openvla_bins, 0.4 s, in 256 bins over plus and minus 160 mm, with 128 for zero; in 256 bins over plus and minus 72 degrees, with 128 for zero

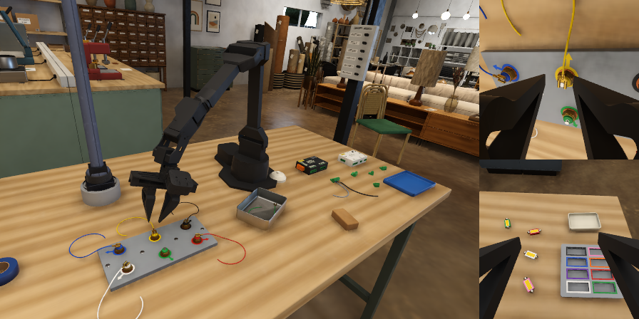R -650 122 255, 44 83 -34, -76 14 -63, 66. L -199 138 636, -28 95 13, 83 17 54, 24. Camera 470, 8 -90 -43

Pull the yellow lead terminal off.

128 128 128 128 128 128 255 126 130 128 128 128 128 92
